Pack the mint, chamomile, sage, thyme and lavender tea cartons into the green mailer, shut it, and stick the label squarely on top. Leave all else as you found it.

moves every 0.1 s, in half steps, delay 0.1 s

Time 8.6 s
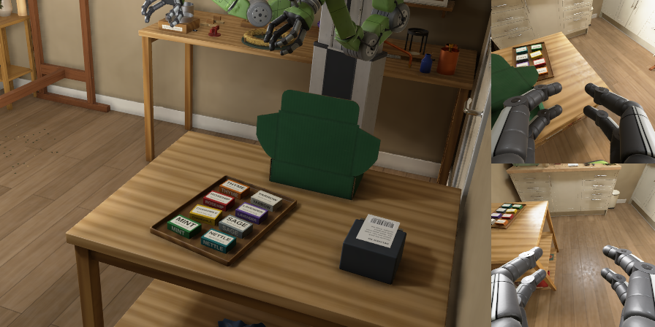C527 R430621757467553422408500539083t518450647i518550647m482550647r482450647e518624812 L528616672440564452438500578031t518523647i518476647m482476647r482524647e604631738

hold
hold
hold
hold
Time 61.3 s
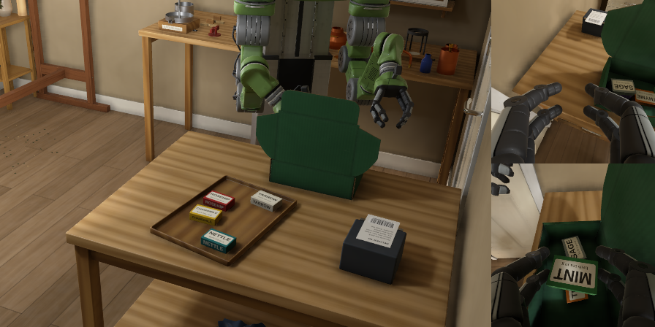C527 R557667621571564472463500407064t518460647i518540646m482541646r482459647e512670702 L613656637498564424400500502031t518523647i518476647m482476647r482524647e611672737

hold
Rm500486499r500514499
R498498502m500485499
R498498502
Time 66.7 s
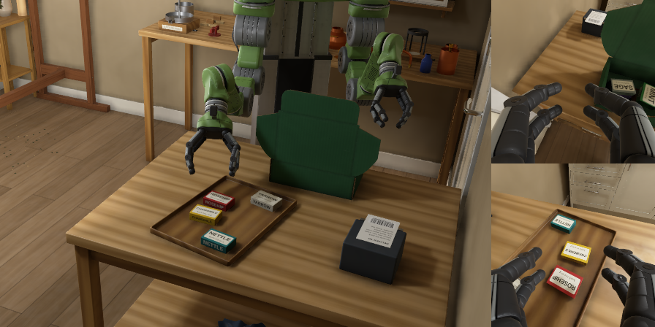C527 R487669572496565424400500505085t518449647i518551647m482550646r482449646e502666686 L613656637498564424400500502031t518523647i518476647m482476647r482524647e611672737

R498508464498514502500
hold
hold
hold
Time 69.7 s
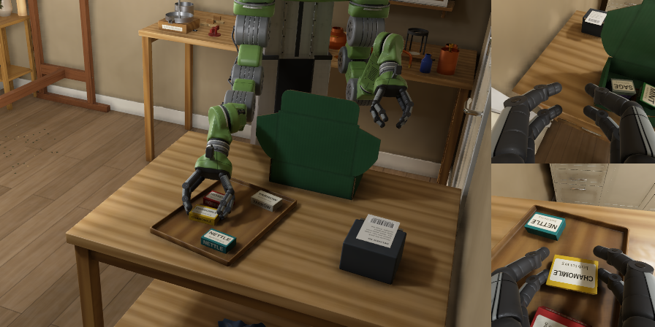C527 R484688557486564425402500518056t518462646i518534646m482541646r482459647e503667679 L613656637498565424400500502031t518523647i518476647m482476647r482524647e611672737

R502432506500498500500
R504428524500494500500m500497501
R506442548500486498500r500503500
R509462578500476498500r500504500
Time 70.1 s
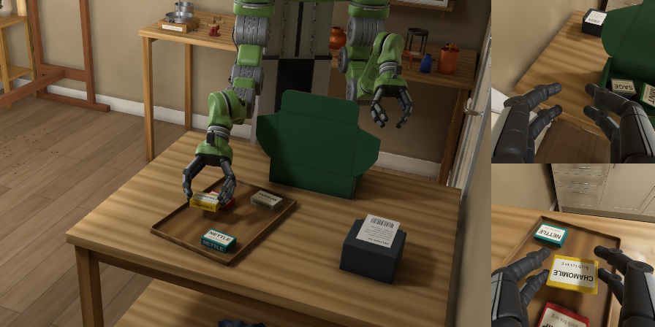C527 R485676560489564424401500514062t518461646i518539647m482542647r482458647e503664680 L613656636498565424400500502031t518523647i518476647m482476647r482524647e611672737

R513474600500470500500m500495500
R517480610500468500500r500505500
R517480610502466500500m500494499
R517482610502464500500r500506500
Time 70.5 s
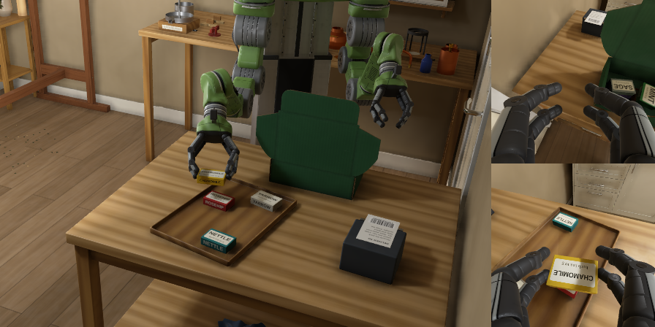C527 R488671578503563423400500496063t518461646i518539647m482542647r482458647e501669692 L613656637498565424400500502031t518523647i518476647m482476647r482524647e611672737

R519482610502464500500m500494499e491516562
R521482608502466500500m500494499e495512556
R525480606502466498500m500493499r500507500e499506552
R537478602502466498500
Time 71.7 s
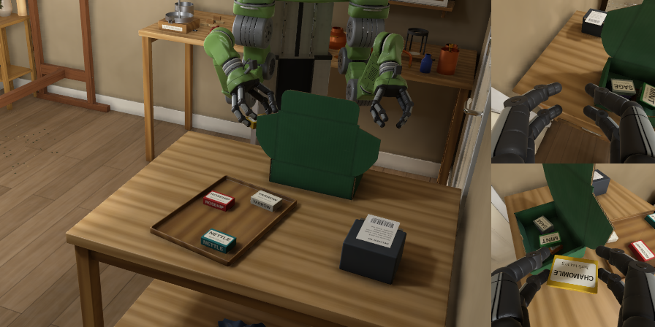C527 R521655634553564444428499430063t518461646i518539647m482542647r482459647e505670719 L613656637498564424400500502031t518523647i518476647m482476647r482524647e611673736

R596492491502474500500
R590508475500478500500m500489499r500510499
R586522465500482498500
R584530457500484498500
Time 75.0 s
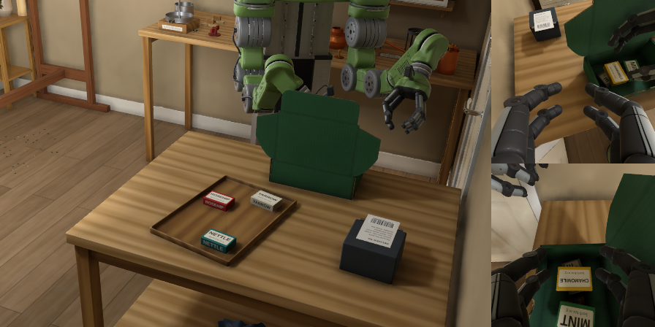C527 R573662616569566470463496407069t518459646i518543647m482541647r482457647e519666696 L613650618462573444424509564031t518523647i518476647m482476647r482524647e621653711

R508412524490498518500t500512500i500488500m500501500 L520458486492526494500
R506416522490500518500t500510500i500488500m500501500 L514466494492518496500
R502444516492500510500t500502499i500496499m500493499r500506499 L506480498496510498500
R500478508t500501500i500498500m500498500r500501500e508500482 Le512524474
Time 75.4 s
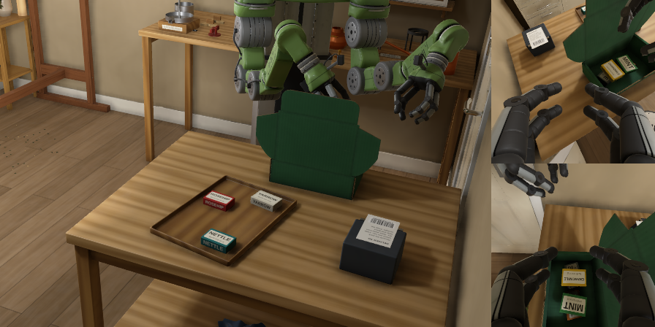C527 R574643620560572465465485408040t518473647i518529647m482542647r482456647e523653694 L617641615454572449439516577031t518523647i518476647m482476647r482524647e626644704

Rt500502500i500497500m500493500r500506500 L498498502
Rm500491500r500510500
Rm500488500r500512500
Rm500488500r500512500 B499505494
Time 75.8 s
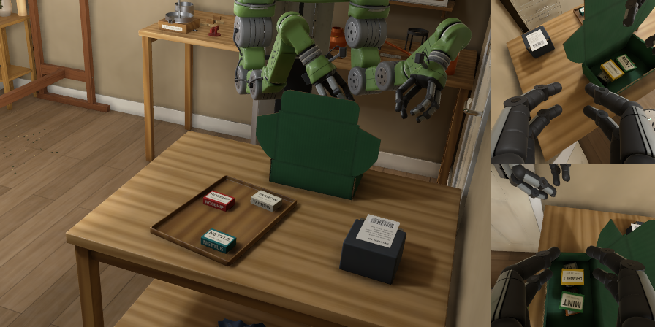C527 R574641621560572464465483408034t518476646i518526647m482536647r482462647e524654692 L617641615453572449440516578031t518523647i518476647m482476647r482524647e627644703

Rt500502500i500497499m500499500r500501500 B497514483
Rt500505499i500492498m500496499r500505499 B495526468
Rt500499500i500500499m500498500r500503500 B493538455
R510498506500500502500t500501500i500498500m500496500 B492548445
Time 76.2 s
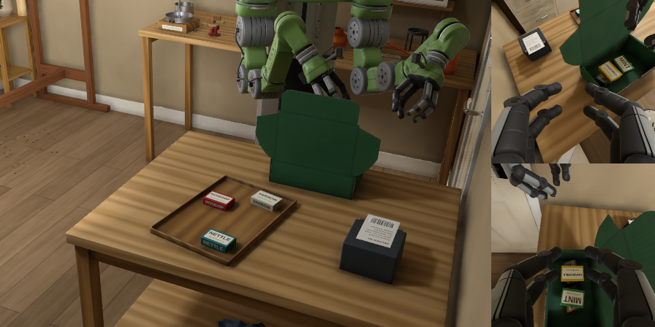C527 R571641622558572461461483410028t518478646i518522646m482528646r482470647e526654696 L614641614451573452444516581031t518523647i518476647m482476647r482524647e629644702

Rt500497500i500504501r500504500 B492555437
Rt500498500 B491559430
Rr500502500 B491561428
B491560428
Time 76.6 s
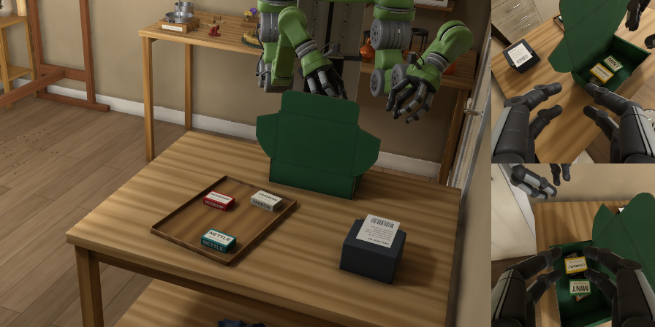C527 R568640628549572451445483418030t518477646i518523646m482524646r482475646e536653709 L609641613443572461460516590031t518523647i518476647m482476647r482524647e639644696

B492556432
B492551438
B493544448
B494535459
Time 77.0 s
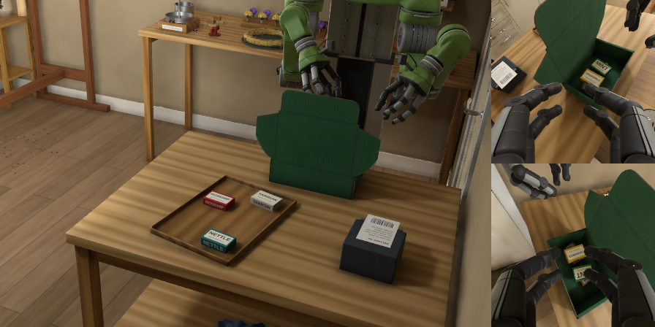C527 R564641636537572442428483433032t518476646i518523646m482524646r482476646e552653723 L600641612435572475481516597031t518523647i518476647m482476647r482524647e648644685

B496523472
B498511486
hold
hold
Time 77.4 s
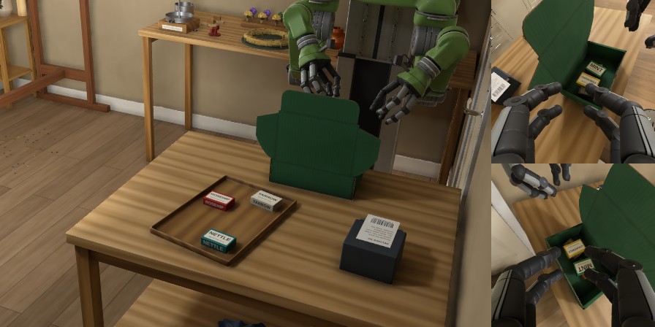C527 R564641639533572439423483438032t518476646i518523646m482524646r482476646e556653726 L598641612434572480488516598031t518523647i518476647m482476647r482524647e650644683

R498498504
hold
hold
hold
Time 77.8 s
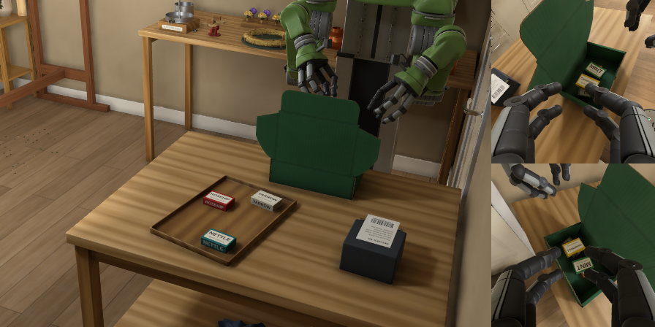C527 R562641639533572439423483438032t518476646i518523646m482524646r482476646e556653726 L597641612434572480488516598031t518523647i518476647m482476647r482524647e650644683

hold
hold
R454494488502490503500 L488494479498508497500
R411488470502480508500 L481492455496518493500
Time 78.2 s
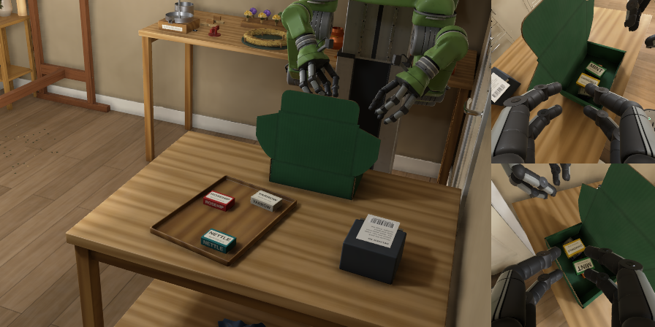C527 R563641639533572439423483438032t518476646i518523646m482524646r482476646e556653726 L597641612434572480488516598031t518523647i518476647m482476647r482524647e650645683

R392488461502476508500 L477492444495522491500
R392490461502476508500 L475494445495520491500
R398486464501478506500 L478490450496518493500
R408488465500478507500 L481490455496518493500
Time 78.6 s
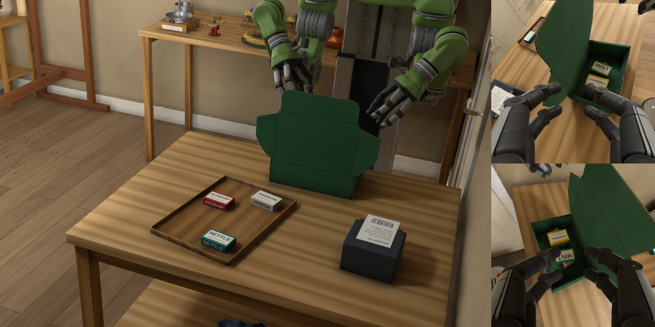C527 R542639631539576447436481426032t518476646i518523646m482524646r482476646e543641718 L592640601436576488503519598031t518523647i518476647m482476647r482524647e647635672

R425494458500482507500e448450449 L485492462494516494500
R443502450500486507500 L486498469495512496500
R459508445500490507500 L489502474496510498500
R469512446500492504500 L492504479496508498500
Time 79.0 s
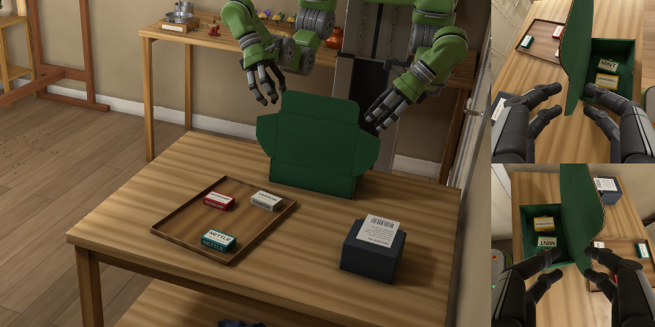C527 R524638622543578455448480417032t518476646i518524646m482524646r482476646e531628708 L589639592438578494516520597031t518523647i518476647m482476647r482524647e643625663

R485506467 L498500489
L500498500
R504498502 L503498505500500500500
hold
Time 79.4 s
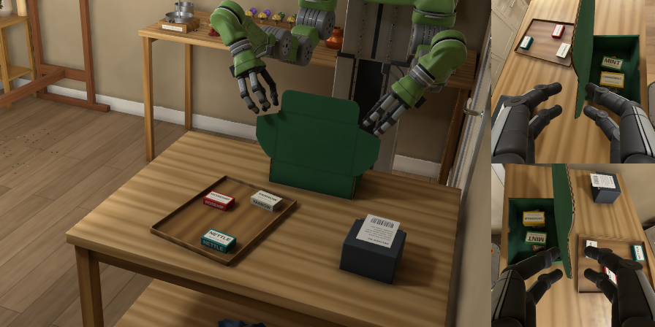C527 R520640614544579457452480414032t518476646i518524646m482524646r482476646e528622703 L587640588439579495520521596031t518523647i518476647m482476647r482524647e642622660

hold
R501500502
hold
hold
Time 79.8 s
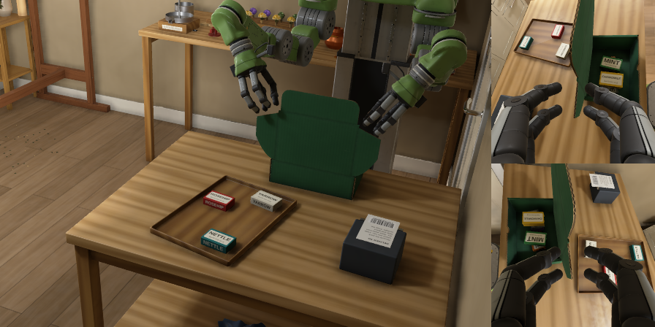C527 R520640614543579456452479415032t518476646i518524646m482524646r482476646e529622702 L588640589439579496520521596031t518523647i518476647m482476647r482524647e642622660

R502498508 L500496504
hold
hold
hold
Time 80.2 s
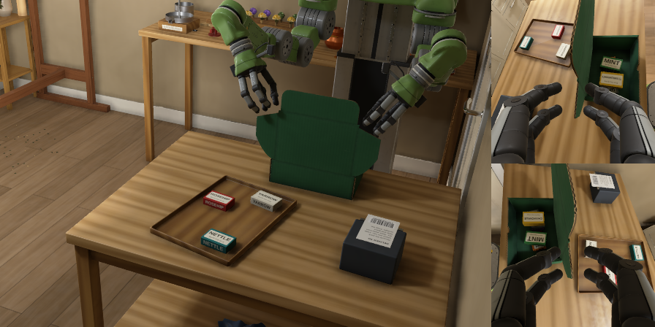C527 R520639614543579456452479415032t518476646i518524646m482524646r482476646e529623703 L587639589439579495520521596031t518523647i518476647m482476647r482524647e642622660

R501516502 L502518503
R501534502 L502534503
R502542503 L502542503
R502538503 L499538503
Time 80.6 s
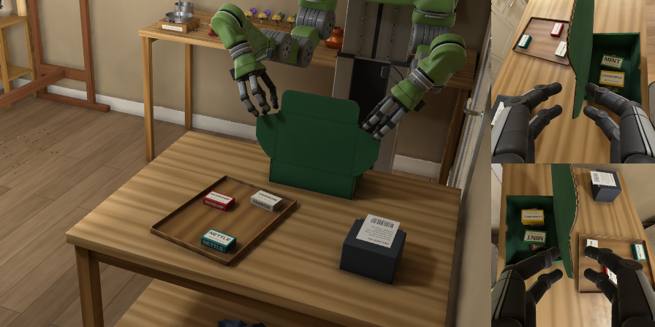C527 R520644614543579456452479415032t518476646i518524646m482524646r482476646e529627703 L588644589439579495520521596031t518523647i518476647m482476647r482524647e643627661

R502536503 L500536504
R502534503 L502534503
R502520503 L502522503
R502506503
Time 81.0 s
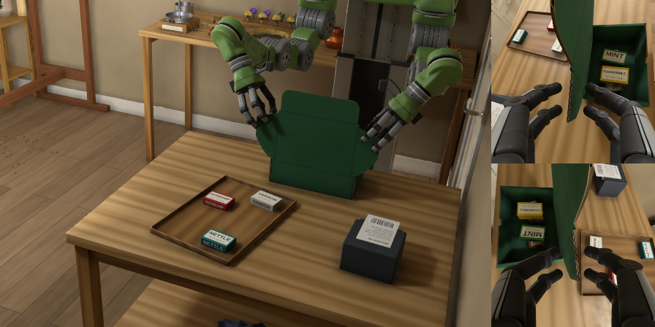C527 R520652614543579456452479415032t518476646i518524646m482524646r482476646e529632704 L587652589439579495520521596031t518523647i518476647m482476647r482524647e643631661

hold
Rt500502500i500498500m500498500r500502500 Lt500497500i500503500m500503500r500497500
Rt500504500i500496500m500496500r500505500 Lt500495500i500505500m500505500r500495500
Rm500496500 Lt500495500
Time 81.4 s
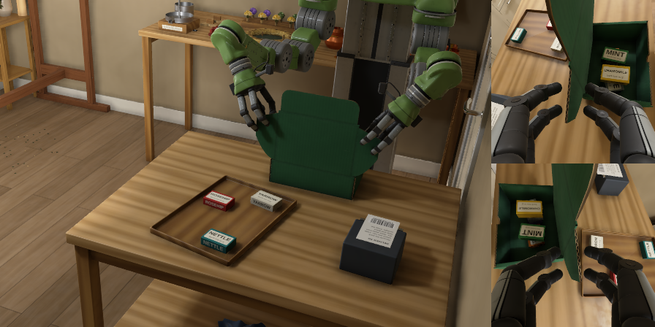C527 R520653614543579456452479415031t518476646i518523646m482523646r482476646e529633704 L587653589439579495520521596031t518523647i518477647m482477647r482523647e643632662

Rt500504500i500496500m500496500r500505500 Lt500495500i500505500m500505500r500495500
Rt500504500i500496500m500496500r500505500 Lt500495500i500505500m500505500r500495500
Ri500496500m500496500r500505500 Lt500495500i500505500m500505500r500495500
Rt500504500i500496500m500496500r500505500 Lt500495500i500505500m500505500r500495500
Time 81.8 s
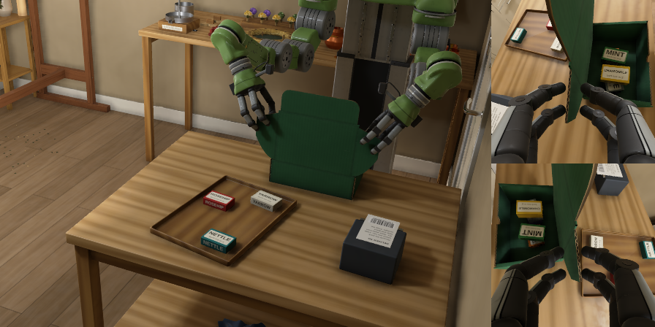C527 R520653614543579456452479415022t518481646i518519646m482519646r482482646e529633704 L587653589439579495520521596018t518516647i518482647m482483647r482517647e643632662

Rt500504500i500496500m500496500r500505500 Lt500495500i500505500m500505500r500495500
Ri500496500m500496500r500505500 Lt500495500i500505500m500505500r500495500
Rt500504500i500496500m500496500r500505500 Lt500495500i500505500m500505500r500495500
Rt500504500i500496500m500496500r500505500 Lt500495500i500505500m500505500r500495500
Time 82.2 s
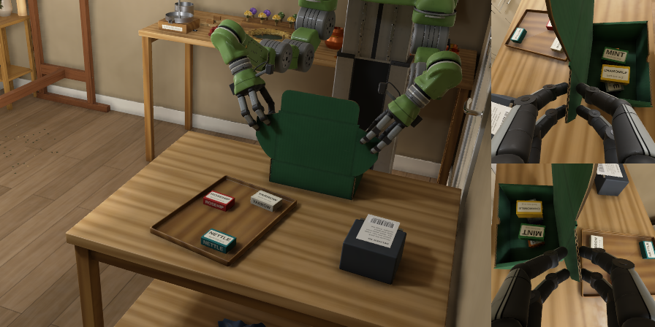C527 R520653614543579456452479415012t518486646i518514646m482514646r482488647e529633704 L587653589439579495520521596006t518510647i518488647m482488647r482512647e643632662

Ri500496500m500496500r500505500 Lt500495500i500505500m500505500r500495500
Rt500504500i500496500m500496500r500505500 Lt500499500i500501500m500501500r500497500
Rt500504501i500495500m500495500r500504500 Lt500495497i500506497m500506497r500495497
Ri500501500m500500499r500501500 Lt500492495i500511494m500511494r500490494
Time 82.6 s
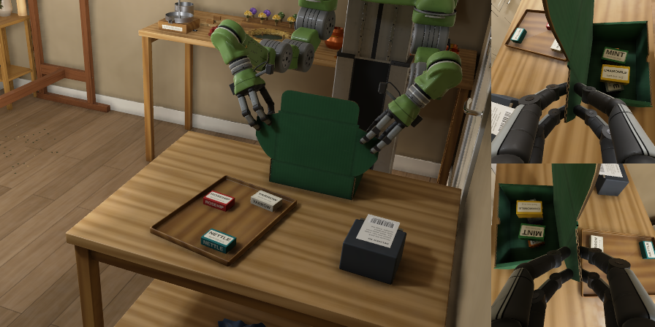C527 R520653614543579456452479415004t518490646i518511647m482511647r482493647e529633704 L588653589439579495520521596001t518508648i518491648m482491648r482508647e643632662

Rt500504500i500501499m500501499r500500499 Lt500490495i500514493m500514493r500487494
Rt500502499i500495498m500495498r500506498
Rt500505497i500488495m500488496r500511495 Lr500488495
Rt500507495i500483493m500483493r500515493
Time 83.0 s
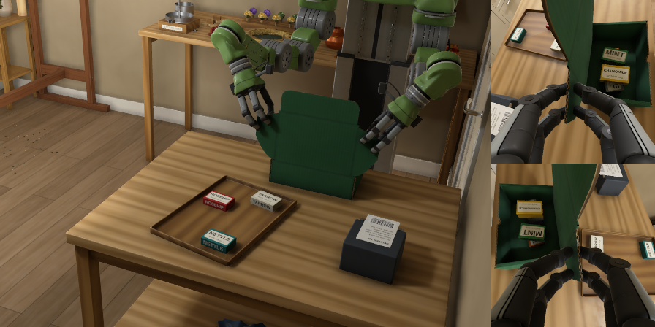C527 R520653614543579456452479415001t518493647i518510646m482510646r482494647e529633704 L587653589439579496520521596000t518506646i518492646m482492646r482507646e643632662

Ri500485494m500485494
Ri500487494
Ri500488495
Rt500508497m500487494
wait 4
R500498504 L502496503
hold
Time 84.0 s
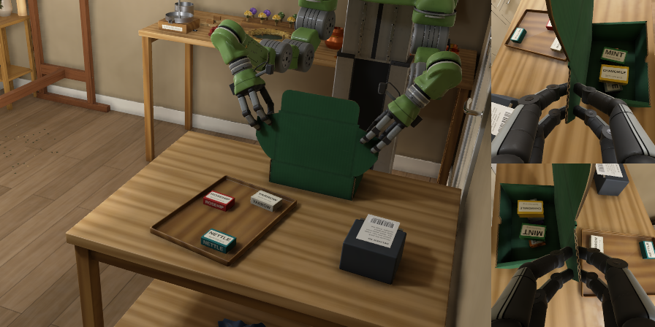C527 R520653614543579456452479415000t518493646i518508646m482508646r482494647e529633704 L587653589439579496520521596000t518507646i518492646m482492646r482507646e643632662

hold
hold
R506498510498514501500t500513493i500480489m500479489r500522488 L503498512500484500500t500486493i500521489m500520490r500481490
R509498516498530501500t500520489i500471483m500470482r500531481 L504498519498468501500t500479488i500530482m500529482r500472482
R511498519499538498500t500520488i500470482m500469481r500532480 L504498523499462503500i500530481m500530481r500472482
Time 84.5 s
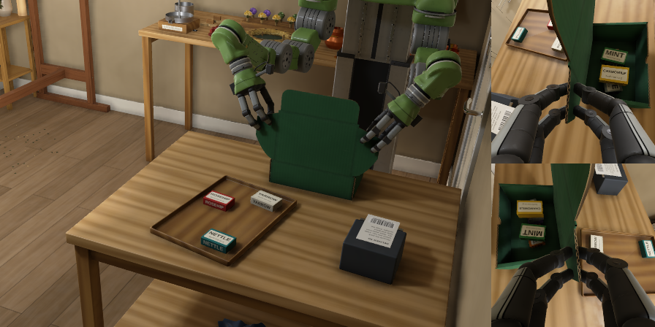C527 R520653615541579454449479417000t518494646i518508646m482508646r482494647e530635705 L587653589439579493516521597000t518506646i518492646m482492646r482507646e643634663

R513496518499540498500r500531480 L501496522501462502500
R512498516499538498500r500530481 L499498519501462502500t500479488r500473483
R512500514499538498500m500468480e515518510 L500500516501462502500e490540531
R514502513499538498500 L499502519501462502500
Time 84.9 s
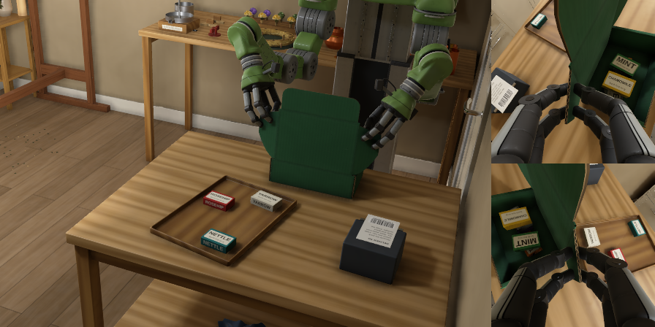C527 R522652618525578443425479438000t518494645i518507646m482509646r482496646e538646711 L588652593444578474484521596000t518506646i518493646m482493646r482506645e642645674

R514500513498538497500 L499500519502460503500
R515498514497538495500 L498498520500462504500
R517500513497538495500 L496500521500462504500
R516502512499538494500 L495500519503462505500
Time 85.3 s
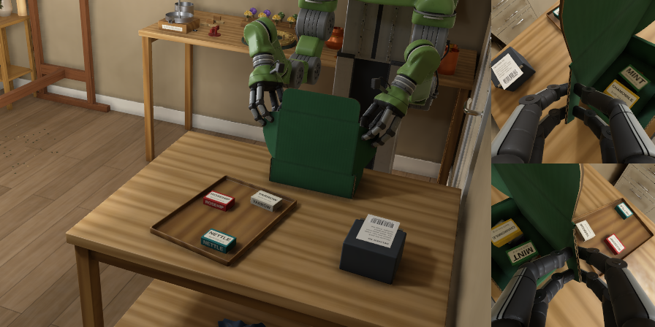C527 R525653620512577438411480459000t518494645i518507646m482509646r482496646e543651715 L588653596450577461460520589000t518506646i518493646m482493646r482505645e640650679

R517502509499536494500 L494500517504462507500
R517502509496536493500 L492502518502464508500
R518502511494536490500 L492502518503464510500
R518500511494534485500 L492500518504466514500
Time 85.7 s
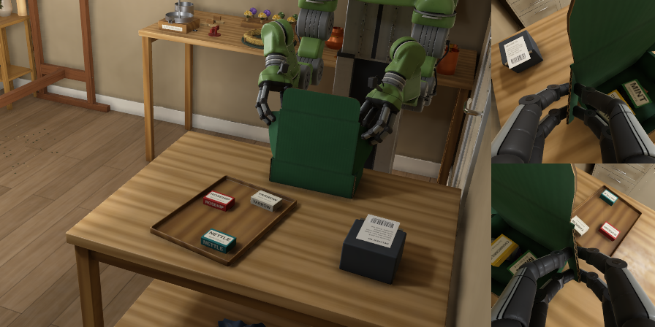C527 R527653622497576435402484485000t518494645i518507646m482509646r482496646e549656718 L587653599459576449436516575000t518506646i518493646m482493646r482506645e638654686

R518502508493534483500 L493502520503468517500
R518504508490532483500 L493504520504468519500
R519506510487530482500 L492506518504470523500
R519508512482526480500 L491508521500476528500
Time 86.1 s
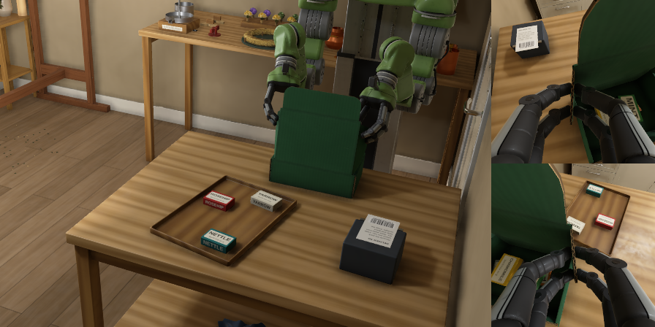C527 R531654623489573433401495511000t518494645i518506646m482508646r482496646e554659721 L586654603464573442418505557000t518506646i518493645m482493645r482506645e636658691

R517510513477520481500 L494510522494480529500
R517512518470510485500 L498512524486488529500
R515518522465502492500i500473484m500470482 L502518527481498527500
R512524525463496500500 L507524528475504524500t500478487i500528483m500528483
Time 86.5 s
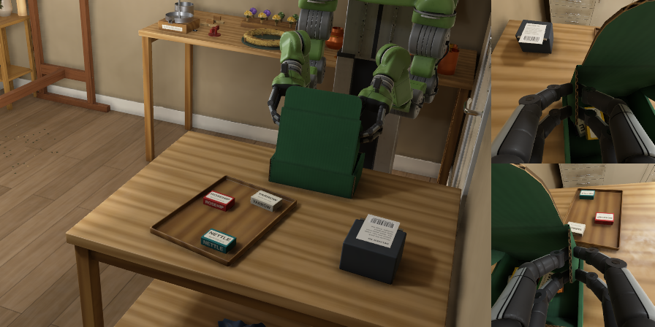C527 R534656626487563423404512525000t518493646i518506645m482507645r482495646e557668729 L584656607460563433411489544000t518506646i518494645m482494645r482506646e640666699

R511526526464494505500 L509528527470506520500
R510528525464492509500 L508530526466508517500
R509530523463492512500 L509534523464510514500
R507532519464492514500 L509534520465508511500
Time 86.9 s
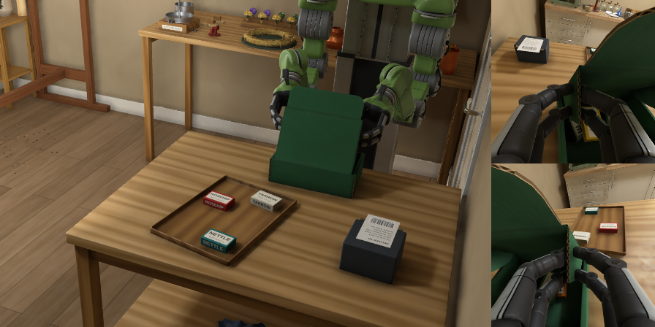C527 R536661631489541409403515519000t518493646i518506645m482507645r482495647e561684745 L586660612449541424414485549000t518506646i518494645m482494645r482506646e648681713

R507532517467492515500t500521488m500471483r500531479 L508534518467508510500
R507532517467492515500 L507536517467508510500
R506530515469492514500 L506534515468506509500
R503518510480496509500 L503522510480504505500i500527484m500527484r500471482
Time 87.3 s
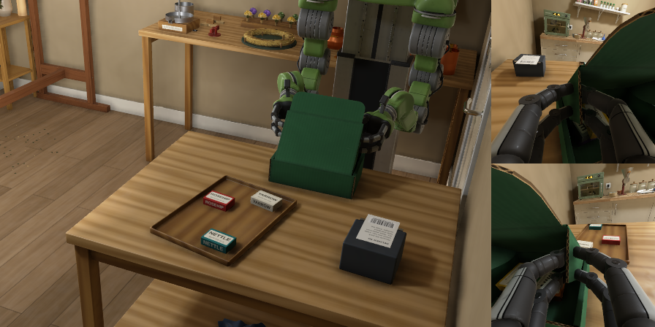C527 R537667635491516402401509511000t518493646i518506645m482507645r482495647e565694760 L588666616443516420418492557000t518507646i518494645m482494645r482507646e656691726

hold
hold
hold
Rt500526482i500467478m500465477r500538471 Lt500488494i500514493m500514493r500484492
Rt500528482i500466477m500464476r500539470 Lt500501500i500501500m500501500r500499500
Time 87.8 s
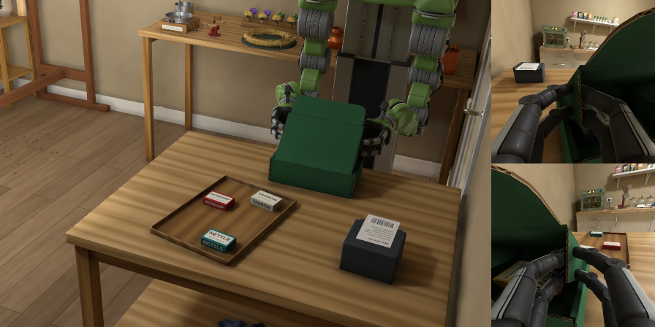C527 R538669636491508401401506509000t518493646i518506645m482507645r482495647e566696764 L588668617441508419419495558000t518507647i518494645m482494645r482507646e658694730

Rt500528481m500463475r500540469 Li500499500m500499500r500501500
Lt500501500i500499500m500499500r500501500
Lt500501500i500499500m500498500r500501500
Lt500502500i500498500m500498500r500502500
L500502500500500500500t500507499i500493500m500493500r500507499
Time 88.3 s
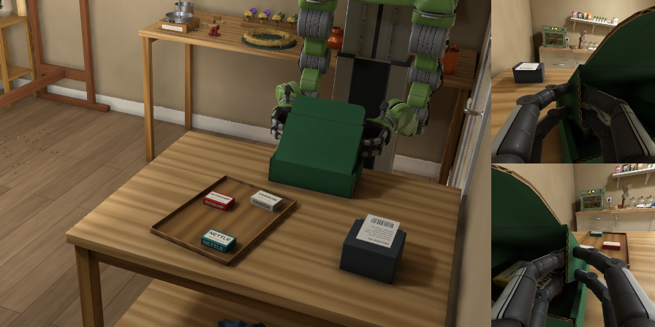C527 R538669636491508401401506509000t518493646i518506645m482507645r482495647e566696764 L588669617441508420419495559002t518509647i518491645m482491645r482509647e658694730

Li500491501m500491501
Lt500505500i500492501m500491501r500505500
Li500497501m500495501
L510500513499492498500i500500501m500501501
